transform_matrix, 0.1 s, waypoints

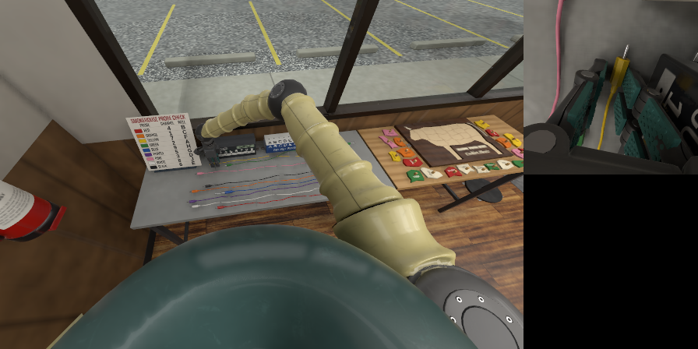R 792 203 18, 0 0 -100, 100 3 0, 21. Base. Head -6 55. Camera 121 -7 827, 57 -6 -82, -10 -99 0
matrix: -0.030 1.000 -0.002 0.792 1.000 0.030 0.001 0.203 0.001 -0.002 -1.000 0.018; gripper: 0.021
base: 0.000 0.000 0.000
head: -0.100 0.964

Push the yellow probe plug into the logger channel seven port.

matrix: -0.031 1.000 0.006 0.792 1.000 0.031 0.004 0.203 0.004 0.006 -1.000 0.015; gripper: 0.000
base: 0.000 0.000 -0.001
head: -0.102 0.963
